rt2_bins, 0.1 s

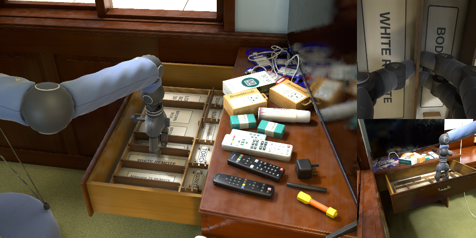R 792 -171 720, -1 11 -99, 32 94 10, 0, tips 0 -12 176, 15 11 177, -15 11 178. Base. Camera 808 -1457 1823, 4 79 -61, 99 -10 -7

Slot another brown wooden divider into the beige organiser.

0 128 128 128 128 128 128 247 128 126 128 128 130 128 128 130 128 128 128 128
